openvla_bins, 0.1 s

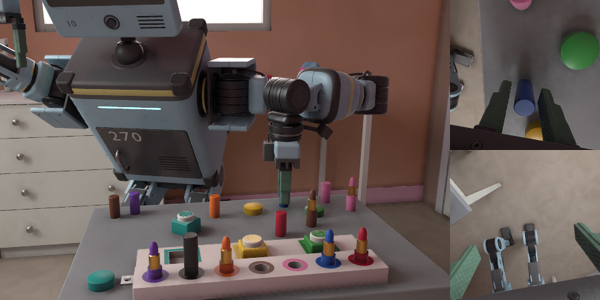R -463 -178 887, 1 97 25, -98 -5 22, 110. L 124 94 924, 1 97 25, -4 25 -97, 32. Base. Camera 346, -1 -97 -25

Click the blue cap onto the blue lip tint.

128 128 128 128 128 128 255 128 128 128 128 128 128 1 128 128 128
